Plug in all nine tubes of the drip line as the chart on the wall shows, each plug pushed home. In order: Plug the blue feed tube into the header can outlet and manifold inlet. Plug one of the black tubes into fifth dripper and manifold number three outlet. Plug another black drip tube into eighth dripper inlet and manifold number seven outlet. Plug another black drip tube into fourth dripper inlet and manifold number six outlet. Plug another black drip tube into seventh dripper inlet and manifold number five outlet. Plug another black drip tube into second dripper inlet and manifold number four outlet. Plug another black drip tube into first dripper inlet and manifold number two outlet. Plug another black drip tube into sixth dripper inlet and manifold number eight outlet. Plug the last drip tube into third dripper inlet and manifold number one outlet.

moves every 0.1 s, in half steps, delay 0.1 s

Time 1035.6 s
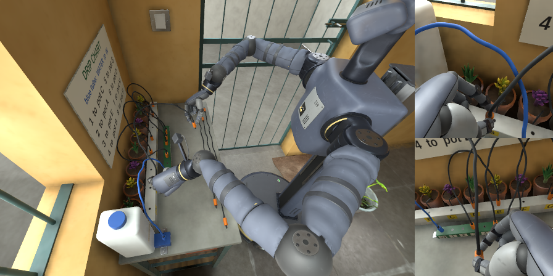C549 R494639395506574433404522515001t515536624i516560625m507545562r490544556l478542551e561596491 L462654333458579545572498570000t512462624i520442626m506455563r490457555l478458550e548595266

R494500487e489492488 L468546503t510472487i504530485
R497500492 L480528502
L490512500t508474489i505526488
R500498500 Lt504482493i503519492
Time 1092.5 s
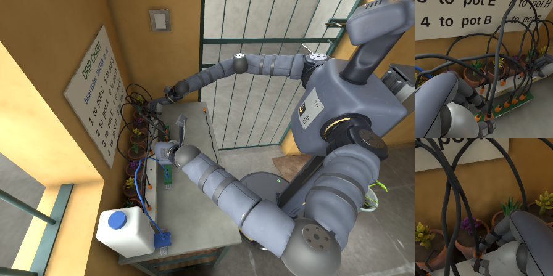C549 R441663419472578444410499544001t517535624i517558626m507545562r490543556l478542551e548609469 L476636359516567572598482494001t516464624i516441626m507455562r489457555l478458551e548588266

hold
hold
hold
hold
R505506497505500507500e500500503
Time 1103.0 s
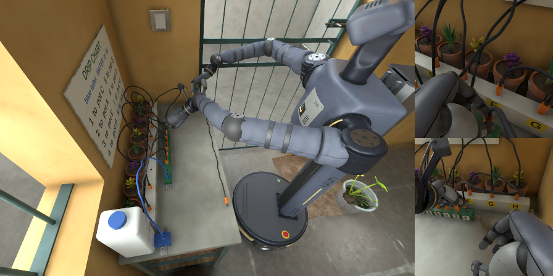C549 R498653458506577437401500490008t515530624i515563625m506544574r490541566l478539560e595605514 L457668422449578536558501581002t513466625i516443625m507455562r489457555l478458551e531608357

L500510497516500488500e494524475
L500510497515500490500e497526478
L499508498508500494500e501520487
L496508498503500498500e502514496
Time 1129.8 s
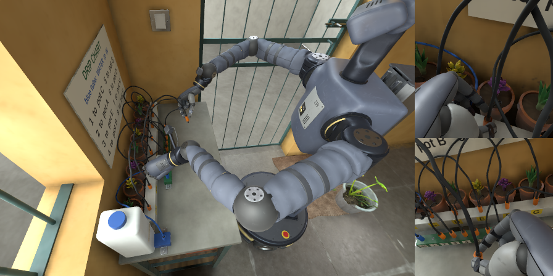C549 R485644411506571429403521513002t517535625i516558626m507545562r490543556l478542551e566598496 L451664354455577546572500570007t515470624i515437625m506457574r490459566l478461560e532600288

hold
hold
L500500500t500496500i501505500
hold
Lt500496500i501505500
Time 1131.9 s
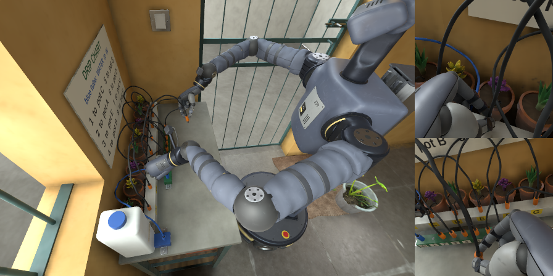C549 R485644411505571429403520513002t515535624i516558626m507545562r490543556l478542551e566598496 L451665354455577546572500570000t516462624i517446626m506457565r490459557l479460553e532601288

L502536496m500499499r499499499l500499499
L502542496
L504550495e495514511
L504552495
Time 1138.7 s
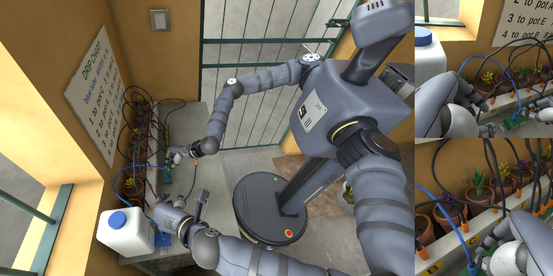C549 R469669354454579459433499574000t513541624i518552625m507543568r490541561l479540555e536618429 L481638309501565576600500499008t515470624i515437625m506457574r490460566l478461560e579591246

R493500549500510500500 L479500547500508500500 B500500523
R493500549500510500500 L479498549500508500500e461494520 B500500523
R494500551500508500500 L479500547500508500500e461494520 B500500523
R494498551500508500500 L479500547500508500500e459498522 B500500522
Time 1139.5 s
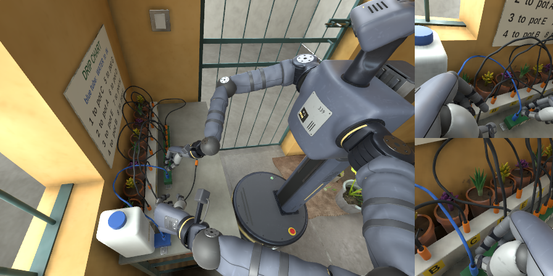C549 R469668354453578459433499574000t513541624i518552625m507543568r490541561l479540555e529619431 L482638309501566576600500499008t515470624i515437625m506457574r490460566l478461560e580591248

R495500538500506500500e500496527 L484498536500508500500 B500500514
R495500535500506500500 L484498533500506500500 B500500512
R497500534500506500500 L488500531500506500500 B500500510
R498500528500506500500 L490500527 B500500508
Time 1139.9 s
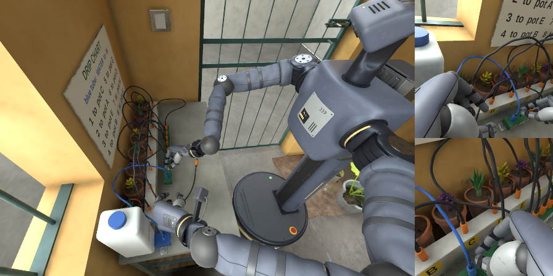C549 R468668355453578459433499574000t513541624i518552625m507543568r490541561l479540555e526618432 L481638310502565576600500498008t515470624i515437625m506457574r490460566l478461560e579591250

R496500522 L491500521501504502500 B500500505
R497500517500502500500 L493500517
R499500516500504500500 L495500513500502500500
R499500513 L495498511
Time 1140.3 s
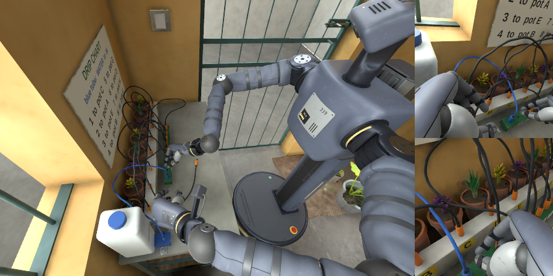C549 R468668358453578460434499575000t513541624i518552625m507543568r490541561l479540555e525618434 L480638313502565576600500497008t515470624i515437625m506457574r490460566l478461560e578592251

R500500507 L497498507500502500500
hold
hold
R500498500
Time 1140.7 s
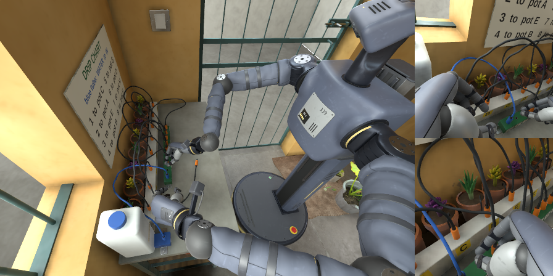C549 R468668359452578460435499576000t513541624i518552625m507543568r490541561l479540555e526618436 L479638314503565576600500495008t515470624i515437625m506457574r490460566l478461560e576592252

R505492504t501501499i500499500
R509482509t501495500i499506501m500500503r500500502l500500502
R514472512t501489500i499512501m500500505l500500503
R518464515502500499500t501489501i498512501m500500505r500500502
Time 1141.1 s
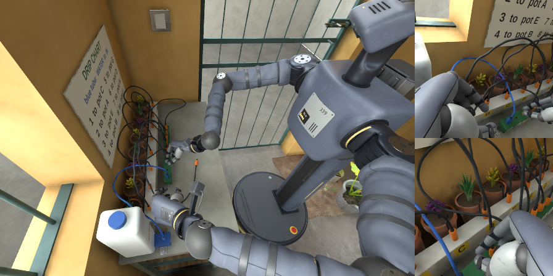C549 R469666361452578460435499576000t514538623i517555626m507543570r490541562l479540556e526617437 L479638315503565576600500495008t515470624i515437625m506457574r490460566l478461560e576592252

R520460515509496496500i498507500r500500502l500500502
R520458515516492491500r500500502e492462513
R520458515524490488500r500500502
R519458513528488485500t501500500l500499501
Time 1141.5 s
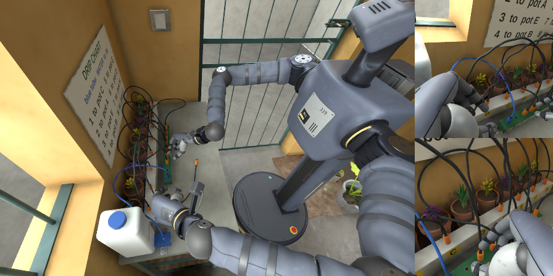C549 R474657364457583465432496573010t515529624i515564626m507543574r490541565l478540558e525612441 L479638315503565576600500495008t515470624i515437625m506457574r490460566l478461560e576592252

R521460512530488484500t500501500r500499501
R525462512530486484500
R530466511530486484500l501500500
R531470510530488484500
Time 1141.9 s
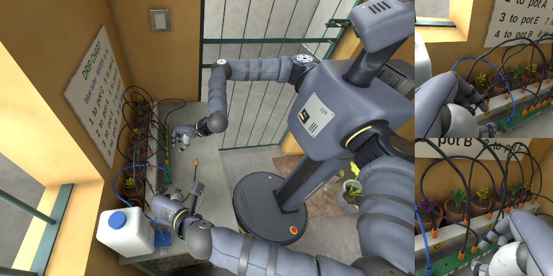C549 R479649368470594482424489564009t515530624i515564626m507543574r490540566l478539559e523604440 L479638314503565576600500495008t515470624i515437625m506457574r490460566l478461560e576592252

R535480505530488484500e495466476
R539494500530486484500e496464473
R537514496530486484500e496464466
R531530495531488485500e498468460 Le500504500
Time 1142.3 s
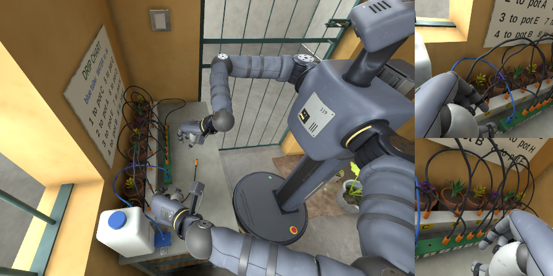C549 R488646369483599502417485553009t515530624i515564626m507543574r490540566l479539559e522596436 L479638315503565576600500495008t515470624i515437625m506457574r490460566l478461560e576592252

R524538495531488485500e500476458
R518542495530488484500e501494460
R514544495530488484500e502508454
R514546495530488484500
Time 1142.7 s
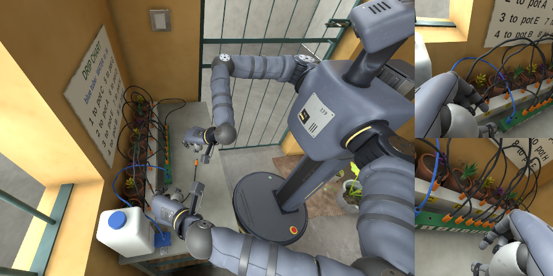C549 R493655369493597524410484541009t515530624i515564626m507543574r490540566l479539559e522592426 L479638314503565576600500495008t515470624i515437625m506457574r490460566l478461560e576592252

R511548495528486485500
R509548496528486485500
R509548496528488485500
R508548494528488485500
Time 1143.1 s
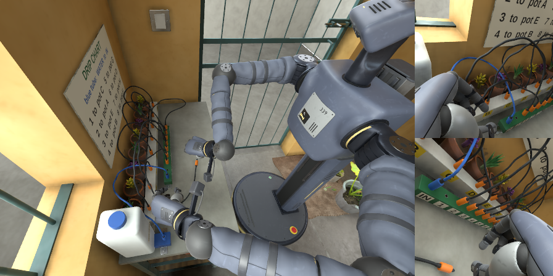C549 R496665369501589545405487529009t515530624i515564626m507543574r490540566l479539559e523596417 L479638315503565576600500495008t515470624i515437625m506457574r490460566l478461560e576592252

R507546495530486484500e513546459
R505542497531486485500e515554470
R505538497530486486500e517550468
R505530497527488486500e517540468
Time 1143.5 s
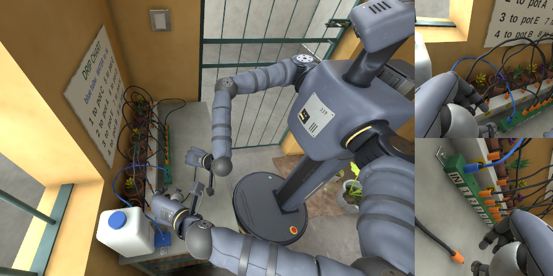C549 R497674369506576565402493517009t515530624i515564626m507543574r490540566l479539559e526605408 L479638314503565576600500495008t515470624i515437625m506457574r490460566l478461560e576592252

R505520497524490488500e516536474
R502512499519492492500e513530484
R500506500511494495500e507518493
R501502502503498498500
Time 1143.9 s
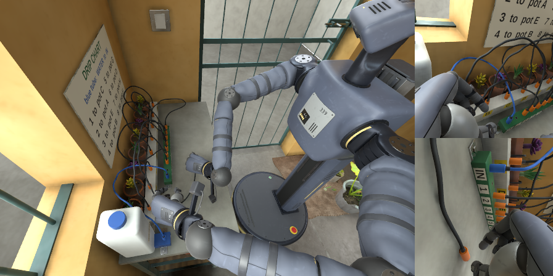C549 R498678369507564577400500509009t515530624i515564626m507543574r490540566l479539559e529613402 L479638314503565576600500495008t515470624i515437625m506457574r490460566l478461560e576592252

hold
hold
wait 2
R499500498
hold
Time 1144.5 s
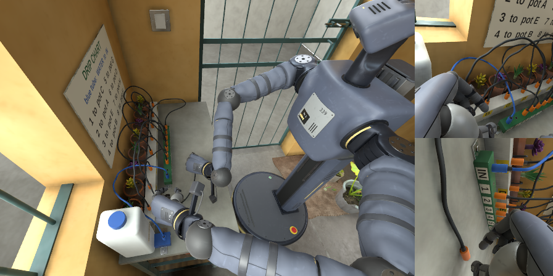C549 R498678369507563577400500509009t515530624i515564626m507543574r490540566l479539559e529614402 L479638314503565576600500495008t515470624i515437625m506457574r490460566l478461560e576593252

hold
hold
R500512500500498500500e504514502
R501524502e508530504
R501528502500498500500e510534503
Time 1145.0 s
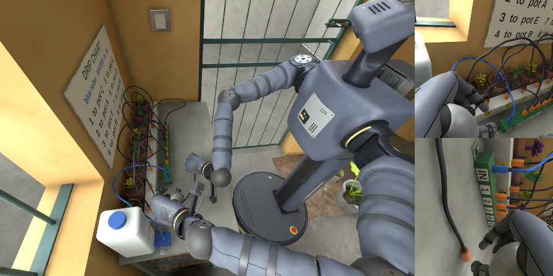C549 R498679368506564577400500508009t515530624i515564626m507543574r490540566l479539559e530615402 L479638314503565576600500495008t515470624i515437625m506457574r490460566l478461560e576592252

R500524500e508524501
R500516500e507518503
R503510500e505516504
R501504502
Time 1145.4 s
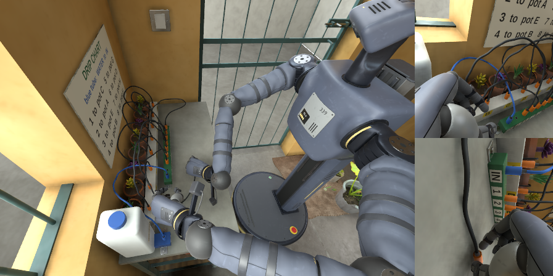C549 R498684368506564577400500507009t515530624i515564626m507543574r490540566l479539559e532621403 L479638314503565576600500495008t515470624i515437625m506457574r490460566l478461560e576592252

hold
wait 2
Rt500504500i500495500
Ri501494500
Rt500504500i501493499
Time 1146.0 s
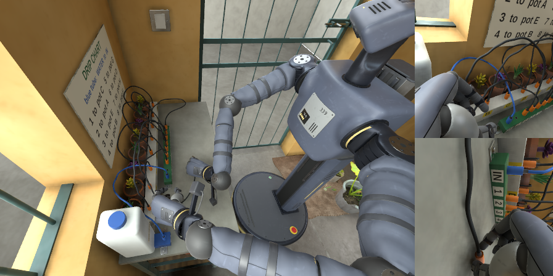C549 R498685368505563577400500507007t515532624i515563626m507543574r490540566l479539559e532622403 L479638314503565576600500495008t515470624i515437625m506457574r490460566l478461560e576592252

Rt500504500i501491499
Rt500504500i501492499
Rt501505498i502492497
Rt502516494i503481492m500500497r500501498l500500498
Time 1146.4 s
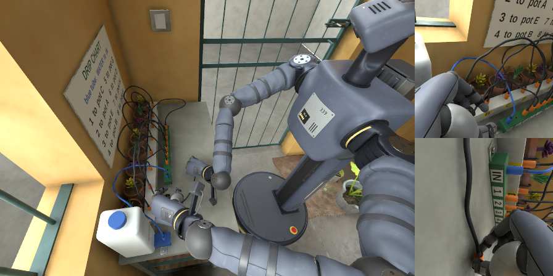C549 R498684368505563577400500507002t515534625i515559627m507543574r490540566l479539559e532622403 L479638314503565576600500495008t515470624i515437625m506457574r490460566l478461560e576592252

Rt504527488i506472486r500500497
Rt504529487i506471485m500500497r500500497l501500497
Ri506471485m500500497r500500497
Rm500500497r500500497l501500498
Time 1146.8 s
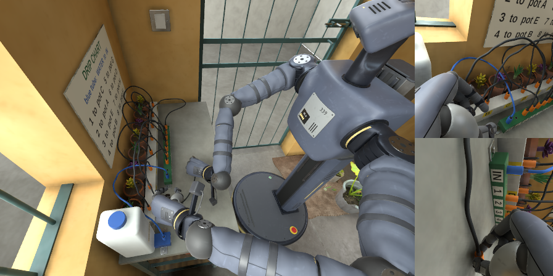C549 R498685369506563577400500507000t515536624i516558625m507544571r490540563l479539557e532622403 L479638315503565576600500495008t515470624i515437625m506457574r490460566l478461560e576592252

Rm500500497r500500497l500500498
Rm500500497r500500497l500500498
hold
R500494500m500500497r499501498l500501498
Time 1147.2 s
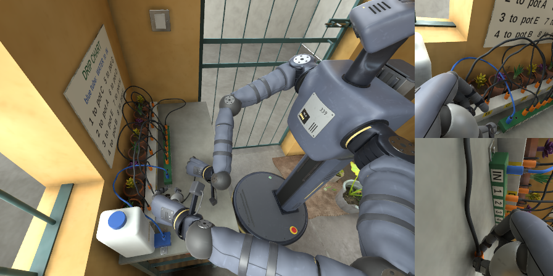C549 R498685369506563577400500507000t515536624i516558625m507544567r491540559l479539554e532622403 L479638315503565576600500495008t515470624i515437625m506457574r490460566l478461560e576592252

R499484498497500500500e497500510
R497470500491504504500t503525490i505474488m500500497r500501498l500501498e490490517
R498462504484508509500t502517494i503481493m500501498r500501498e482472523
R496456505476512512500t502512496i503486495m500501498l500501499e478460531
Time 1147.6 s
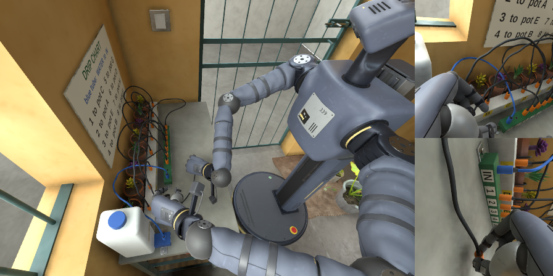C549 R498680368506567574400498509000t515536624i516558626m507544564r490541557l479541552e531621405 L479638314503565576600500495008t515470624i515437625m506457574r490460566l478461560e576592252

R497454502472512515500r500501499e478460535
R497454502470514516500r500502499e481466535
R497456502470514516500i501486495e484468536
R495456503470514514500
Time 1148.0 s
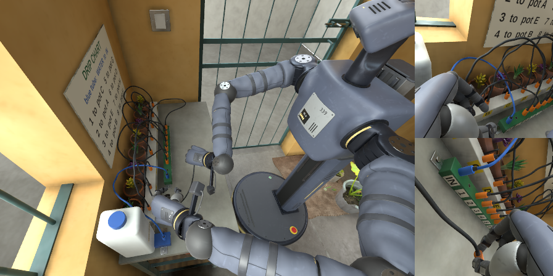C549 R497671368503582557403490520002t515535624i517558626m507545562r490543556l478541551e526613412 L479638314503565576600500495008t515470624i515437625m506457574r490460566l478461560e576592252

R492458503470514514500
R490460503470514516500
R486462500470514516500
R480464497472512515500
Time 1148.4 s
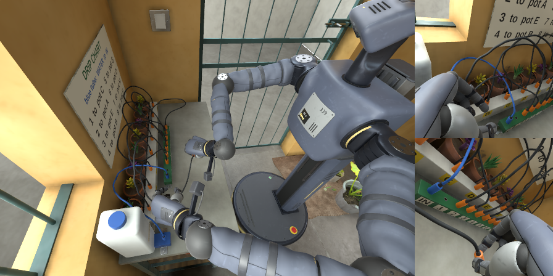C549 R495663368499592539406485531002t515535624i516558626m507545562r490543556l478541551e524609421 L479638315503565576600500495008t515470624i515437625m506457574r490460566l478461560e576592252

R477470495472512515500e496490522
R472478495472514515500
R468484493469514515500
R465492493469512515500
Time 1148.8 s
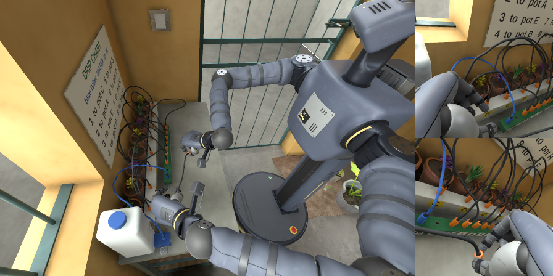C549 R489657366489598516413483546002t515535624i516558626m507545562r490543556l478541551e523608426 L479638314503565576600500495008t515470624i515437625m506457574r490460566l478461560e576592252

R464496491470512516500
R464502491470514516500
R464506491470514516500
R467514491470512516500
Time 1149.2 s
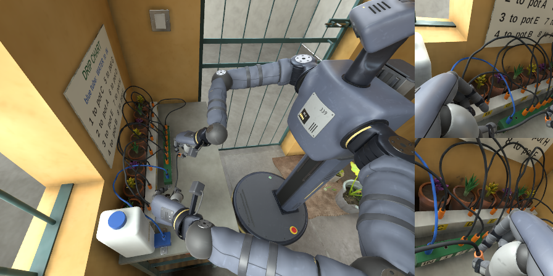C549 R480656363478597495420485558002t515535624i516558626m507545562r490543556l478541551e524611430 L479638315503565576600500495008t515470624i515437625m506457574r490460566l478461560e576592252

R468518493470512516500e505520514
R470522496470514516500
R473526497470514516500
R478532496470512516500
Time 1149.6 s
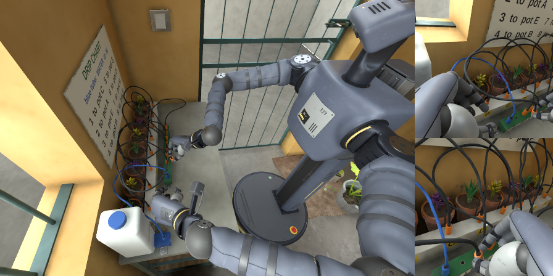C549 R473660361465591476428490569002t515535624i516558626m507545562r490543556l478541551e525616433 L479638315503565576600500495008t515470624i515437625m506457574r490460566l478461560e576592252

R479532498472512515500
R484530499475512513500
R490524500480508509500
R493518500489504505500
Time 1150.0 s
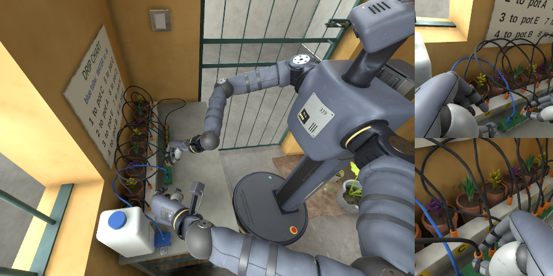C549 R469667360453580462435498576002t515535624i516558626m507545562r490543556l478541551e528624436 L479638315503565576600500495008t515470624i515437625m506457574r490460566l478461560e576592252

R496510501
R499504498
hold
hold
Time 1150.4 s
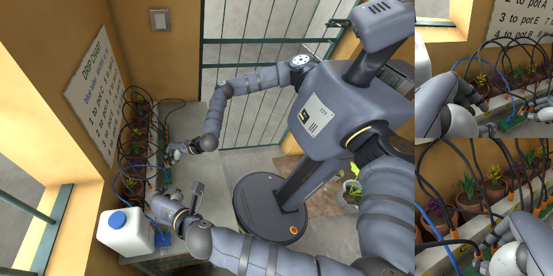C549 R467668360452578461436499577002t515535624i516558626m507545562r490543556l478541551e529626436 L479638314503565576600500495008t515470624i515437625m506457574r490460566l478461560e576592252

hold
hold
hold
R503508498498500504500
R505514497495500506500e504506502
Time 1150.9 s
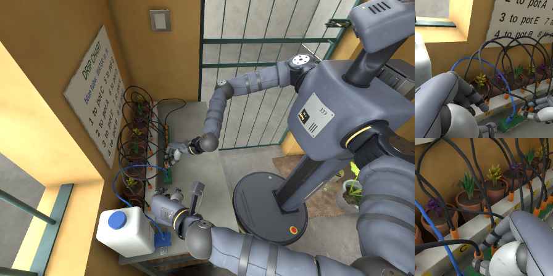C549 R467668360452578461436499577002t515535624i516558626m507545562r490543556l478541551e528626436 L479638315503565576600500495008t515470624i515437625m506457574r490460566l478461560e576592252

R503514498496500505500
R500508503
R499508506
R497506507
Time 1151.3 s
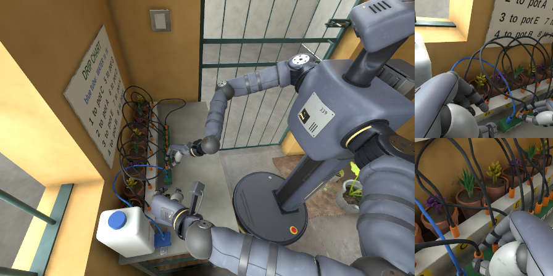C549 R468671359449576459436498577002t515535624i516558626m507545562r490543556l478541551e529627436 L479638314503565576600500495008t515470624i515437625m506457574r490460566l478461560e576592252

R500508503i502485495
R500508500
R500506500
Rt501517495i503481493
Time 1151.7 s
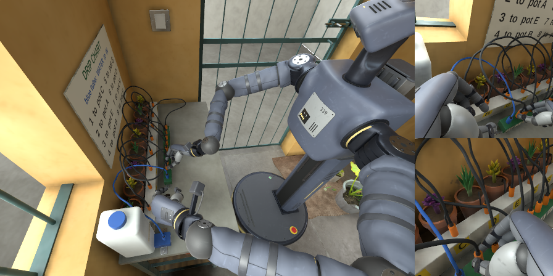C549 R468672360449576459436498577002t516535624i516558626m507545562r490543556l478541551e529628436 L479638315503565576600500495008t515470624i515437625m506457574r490460566l478461560e576592252

Rt502520493i504479491
Rt502523491i505476489
Rt502527489i505473487
Rt503529487i506471485
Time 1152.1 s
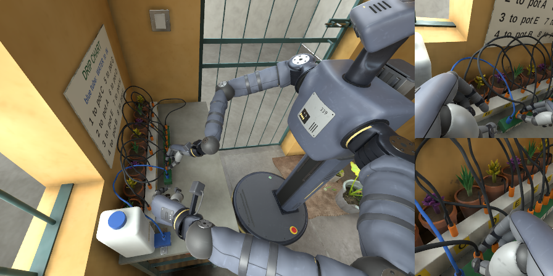C549 R468672360449575459436498577001t515534624i516557626m507545562r490543556l478541551e530628436 L479638315503565576600500495008t515470624i515437625m506457574r490460566l478461560e576592252

Rt503531486i506470484
L499500498
hold
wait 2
R500508500t504534483i507466481
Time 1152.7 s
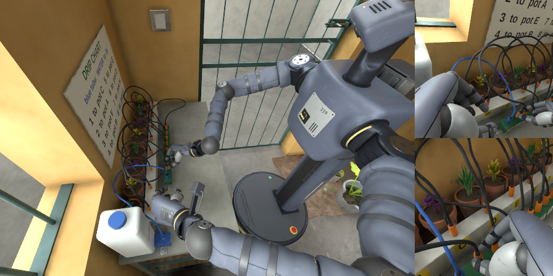C549 R468672360449575459436498577001t515535624i516557626m507545562r490543556l478541551e530628436 L479637314503565576600500495008t515470624i515437625m506457574r490460566l478461560e576592252

R501514502t504535483i507465480
R501518502
R501522502
R500520500
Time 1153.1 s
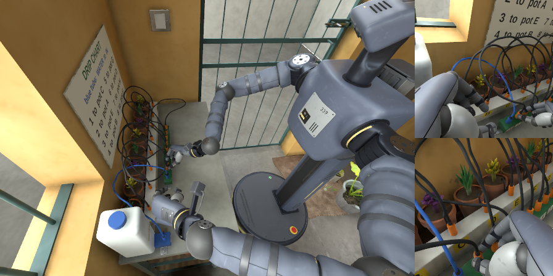C549 R468673360448575459436498577001t516535624i516557626m507545562r490543556l478541551e530628437 L480637314503565576600500495008t515470624i515437625m506457574r490460566l478461560e576592252

hold
hold
hold
R500510500t503533485i506468483m500500501r499500501
R500504500t501519493i503482492m500500502r499500503l500499501
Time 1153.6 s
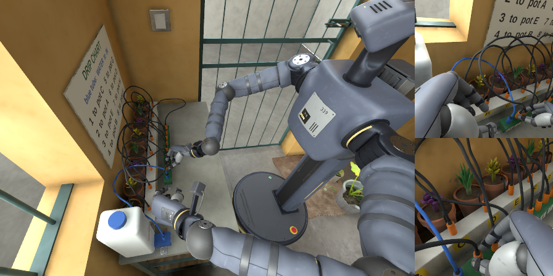C549 R468674360448575459436498577001t516535624i516557626m507545562r490543556l478541551e530629436 L480637314503565576600500495008t515470624i515437625m506457574r490460566l478461560e576592252

R499502498t499502499i500499498m499499507r500497508l501498505
Rt499496500i499506500m499499510r500498505l501498508
R498500501t499495500i499506500
R498496501i499505500m500500505r500500502
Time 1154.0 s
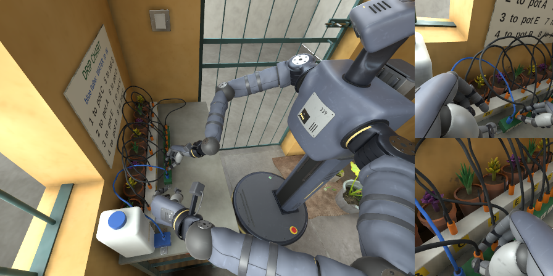C549 R468673360449575459436499577002t516534624i516559625m506544567r490541561l479540554e530629436 L479638314503565576600500495008t515470624i515437625m506457574r490460566l478461560e576592252

R497486500500500497500i499504500
R496478498501500494500t500500501i499504500r500500502
R497482500t500501500r500500502e493484500
hold
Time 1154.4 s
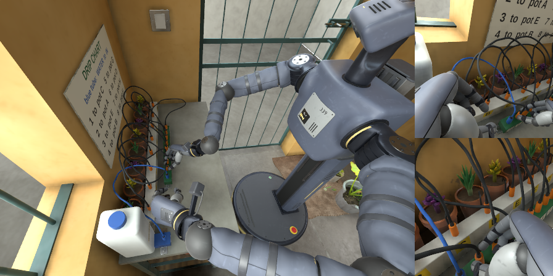C549 R467671360451577459436500577008t515530624i515563625m506544574r490541564l479539559e529628436 L479638314503565576600500495008t515470624i515437625m506457574r490460566l478461560e576592252

Ri499502501
Rr500500501
Rt500504500i500498500
R502502499i501494500
Rt500504500i501494500
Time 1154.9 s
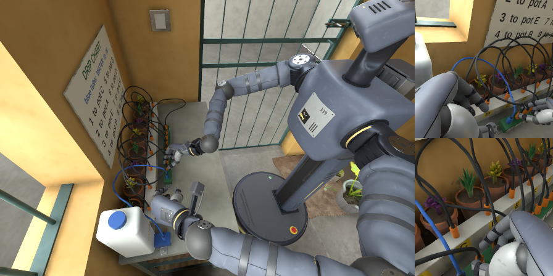C549 R467670360451577459436500577007t515532624i515564626m506544574r490541566l479539559e529626436 L479638314503565576600500495008t515470624i515437625m506457574r490460566l478461560e576592252

Rt500504500i501494500
Rt500504500i501494500
Rt500499500i501494500
Rt500501500i500497500
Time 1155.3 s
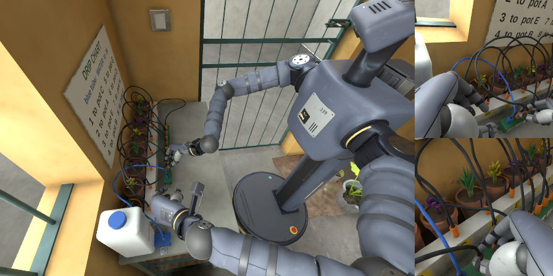C549 R468671359451577459436500577000t515536624i516557626m506544574r490541566l479539559e529626436 L479638314503565576600500495008t515470624i515437625m506457574r490460566l478461560e576592252

R500504500t501513496i502487495m500500499r500500499l500500499
R498508501t502525491i504477489m500500497r500500497l500500497
R500514503t503532485i506470483
R502522503m500500497r500500497l501501497
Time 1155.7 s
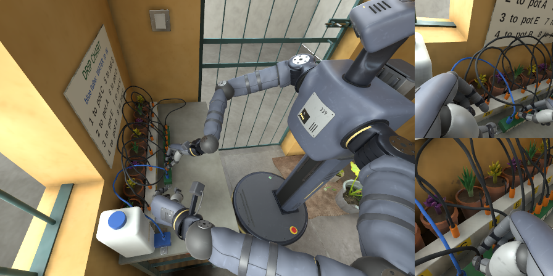C549 R467671359451577459436500577000t516537624i517554626m506544574r490541565l479539559e529627436 L479638314503565576600500495008t515470624i515437625m506457574r490460566l478461560e576592252

R502530503i506471484m500500497r500500497
R502538503t503530486m500500497l501501498
R502544503m500500497r500500497l500500498
R502550503
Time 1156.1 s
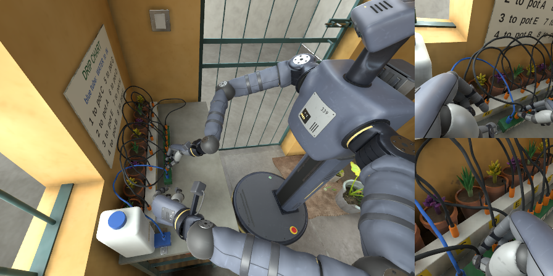C549 R468671360450576459436499577000t516538624i517554625m506544569r490541561l479540555e530628436 L480637314503565576600500495008t515470624i515437625m506457574r490460566l478461560e576592252

R503544500m500500497r500501497l500500498
R503540500
R502524499m500500497r500501498l500501498
R499506498e496492498
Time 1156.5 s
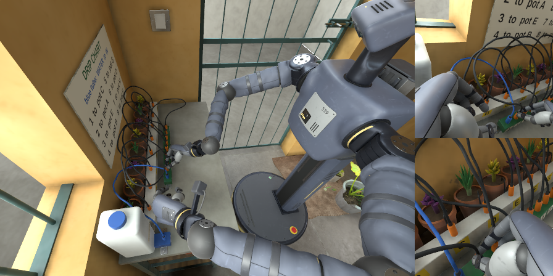C549 R468673360449575458436499577000t517538624i517554626m506544566r490541558l479540553e530629436 L480637314503565576600501495008t515470624i515437625m506457574r490460566l478461560e576592252

R499498498e494488499
R500492497m500501499r499501499l500501499
R502492499
Rt502523490i505477489m500501499r500501499
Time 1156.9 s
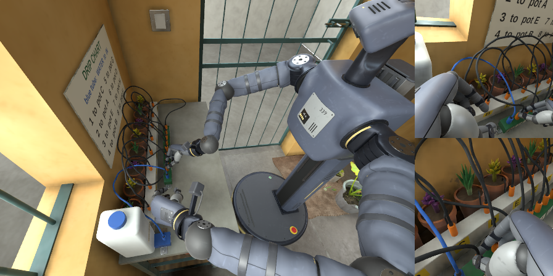C549 R468672360451577459436500577000t516538624i516554625m506544564r490542557l478541551e529627436 L479638314503565576600500495008t515470624i515437625m506457574r490460566l478461560e576593252

Rt501515495i503485494m500501499r500501499
Rt501514495i503486494m500500499
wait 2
R502492499
R502490499
